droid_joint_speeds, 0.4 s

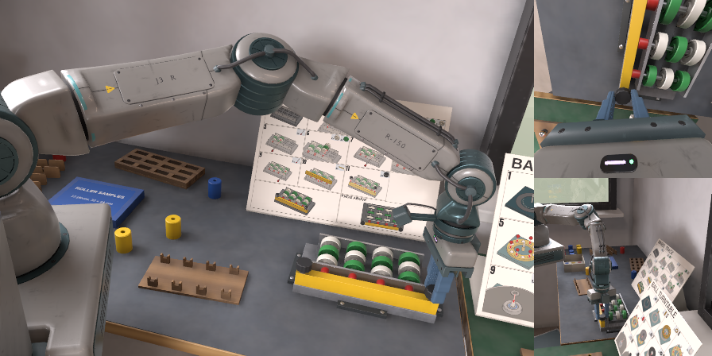R joints 67 80 -57 59 63 67 162, 55 -669 72, 0 0 -100, 98 -18 0, 28. Torso joints 598. Base. Camera -526 -219 648, 85 -20 -50, -19 -98 7

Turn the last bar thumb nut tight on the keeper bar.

[0.00, 0.00, 0.00, 0.00, 0.00, 0.00, 0.00, 0.62, 0.000, 0.000, 0.000, 0.000]
